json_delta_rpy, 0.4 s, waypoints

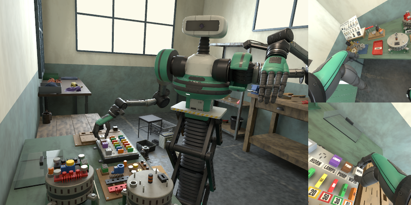R 288 -460 64, 5 -1 -100, 79 -61 4, 22, tips 15 28 124, 24 64 126, 7 65 125, -10 43 56, -22 42 51. L 378 331 439, 0 0 -100, -100 0 0, 96, tips 15 12 123, 21 -106 124, 4 -106 125, -13 -107 122, -28 -104 102. Base. Camera 1162 345 554, -86 -46 -22, -49 87 6

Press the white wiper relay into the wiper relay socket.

{"right": {"position": {"x": -0.1, "y": -0.1, "z": -12.0}, "rotation": {"roll": 0.0, "pitch": 0.1, "yaw": 0.0}, "grip": 0.07, "thumb": {"thumb_x": 10.1, "thumb_y": 55.1, "thumb_z": -37.0}, "index": {"index_x": -5.5, "index_y": -32.2, "index_z": -16.1}, "middle": {"middle_x": -2.0, "middle_y": -28.0, "middle_z": -15.0}, "ring": {"ring_x": -0.2, "ring_y": -0.6, "ring_z": -0.2}, "little": {"little_x": 0.7, "little_y": -1.0, "little_z": 0.8}}, "left": {"position": {"x": 1.0, "y": -0.7, "z": 0.0}, "rotation": {"roll": 0.1, "pitch": 0.2, "yaw": 0.0}}, "base": {"forward": 0.1, "left": 0.0, "turn_left": 0.0}}
